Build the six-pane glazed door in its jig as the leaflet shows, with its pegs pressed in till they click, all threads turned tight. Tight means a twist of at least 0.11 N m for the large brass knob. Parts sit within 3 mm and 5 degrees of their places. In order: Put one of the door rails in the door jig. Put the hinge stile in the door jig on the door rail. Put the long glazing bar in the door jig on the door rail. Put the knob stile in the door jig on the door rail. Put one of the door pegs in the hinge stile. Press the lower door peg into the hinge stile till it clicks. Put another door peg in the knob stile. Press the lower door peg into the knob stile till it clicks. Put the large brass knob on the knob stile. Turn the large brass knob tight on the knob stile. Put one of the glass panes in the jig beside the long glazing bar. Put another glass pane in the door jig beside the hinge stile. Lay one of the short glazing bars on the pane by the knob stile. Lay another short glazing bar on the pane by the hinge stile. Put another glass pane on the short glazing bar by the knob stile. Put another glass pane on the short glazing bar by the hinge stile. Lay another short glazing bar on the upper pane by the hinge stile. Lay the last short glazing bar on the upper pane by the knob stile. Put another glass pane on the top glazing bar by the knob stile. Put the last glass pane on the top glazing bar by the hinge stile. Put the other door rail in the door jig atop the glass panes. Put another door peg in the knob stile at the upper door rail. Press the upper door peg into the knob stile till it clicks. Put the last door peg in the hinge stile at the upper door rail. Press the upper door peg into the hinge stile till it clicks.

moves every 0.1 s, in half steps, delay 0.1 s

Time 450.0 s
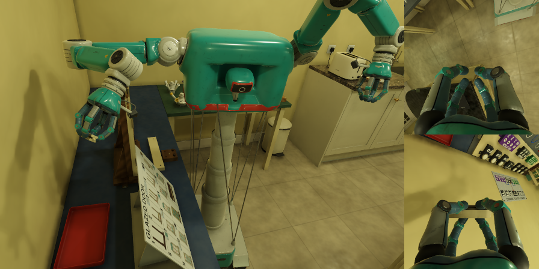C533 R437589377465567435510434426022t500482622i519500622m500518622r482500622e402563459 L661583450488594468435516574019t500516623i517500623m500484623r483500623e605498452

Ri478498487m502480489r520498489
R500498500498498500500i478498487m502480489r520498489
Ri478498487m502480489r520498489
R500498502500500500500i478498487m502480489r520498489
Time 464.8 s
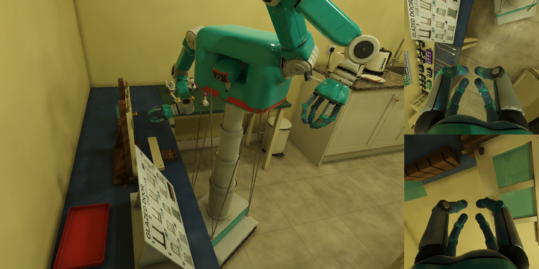C533 R441667542407532484479415452026t500481623i520500623m500520623r480500623e478622616 L588582398468594489515516597019t500516623i517500623m500484623r483500623e554499442

R472524587481516471500e483438558
R467516581481516471500
R461510578482518470500
R456504575482520470500
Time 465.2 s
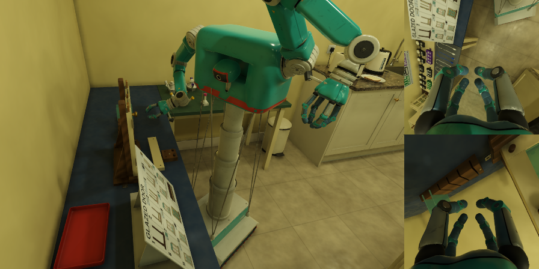C533 R436672558413548488458416466026t500481623i520500623m500520623r480500623e475612625 L588582398468594489515516597019t500516623i517500623m500484623r483500623e554498442

R453498570484518471500e462420533
R449494562484518471500e454414524
R443490559485520470500
R442488555485522470500
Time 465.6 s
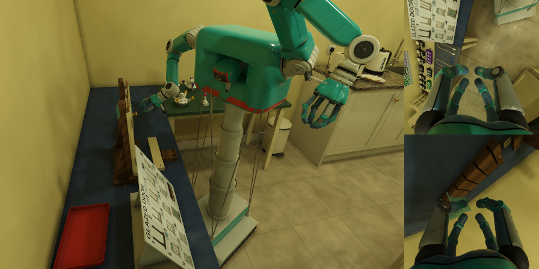C533 R424672574426567493435426486026t500481623i520500623m500520623r480500623e465590633 L588582398468594489515516597019t500516623i517500623m500484623r483500623e554499442

R442486549485522470500
R441484542488520470500
R440484541488520470500
R441486534488522470500
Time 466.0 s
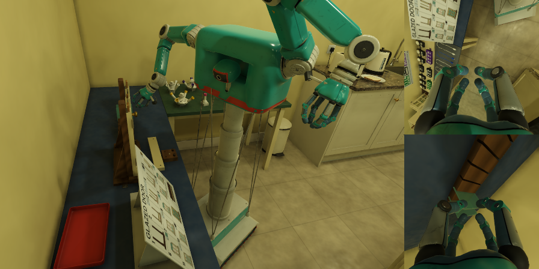C533 R413669582439579496421439502026t500481623i520500623m500520623r480500623e458576633 L589582398468594489515516597019t500516623i517500623m500484623r483500623e554499442

R443486530490522469500
R446488524491522467500
R450490520492522469500
R454492516494522470500
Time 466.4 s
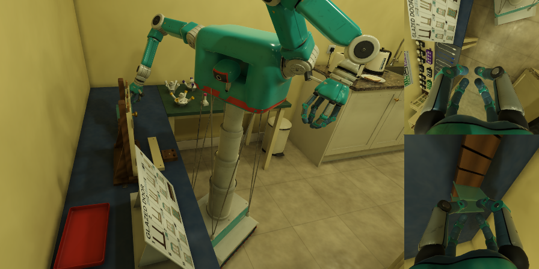C533 R401667588459591498411460520026t500481623i520500623m500520623r480500623e449562627 L588582398468594489515516597019t500516623i517500623m500484623r483500623e554499442

R460496513494520470500
R464502509494520470500
R470506506495520469500
R479512504497520467500
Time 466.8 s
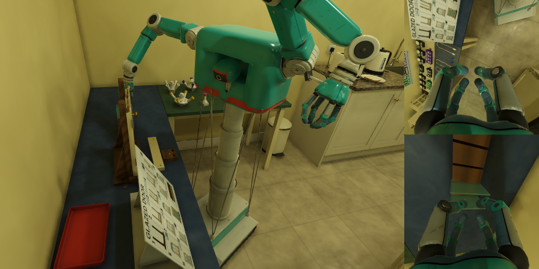C533 R392668591482598498409484537026t500481623i520500623m500520623r480500623e443563621 L588582398468594489515516597019t500516623i517500623m500484623r483500623e554499442

R487514501497518470500
R493512498498512477500
R497508500499508484500
R500504500500504492500
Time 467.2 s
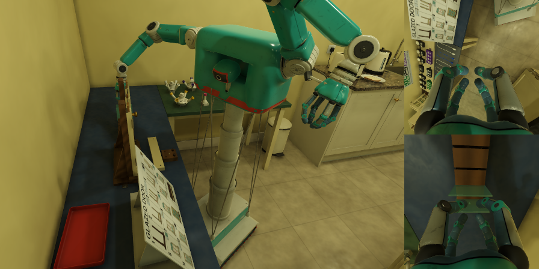C533 R390670591499600497411501546026t500481623i520500623m500520623r480500623e441572618 L588582398468594489515516597019t500516623i517500623m500484623r483500623e554499442

hold
hold
hold
hold
